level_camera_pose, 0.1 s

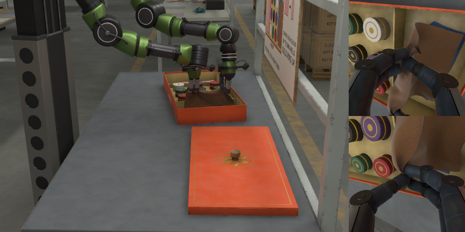R 62 561 1875, -5 90 44, 10 44 -89, 0, tips 0 -5 142, 12 6 144, -12 7 144. L 200 566 1879, -5 90 44, 11 44 -89, 0, tips 0 2 144, 12 -6 147, -12 -12 143. Base. Camera 1480, -1 34 94, 100 2 0
R516640719495590544510544411000t500500500i500500500m500500500 L550641720495590544511544411000t500500500i500500500m500500500 B500500500

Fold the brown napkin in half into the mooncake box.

R515641719t500515491i500488494m500489495 L550642720t500478486i500523488m500508497
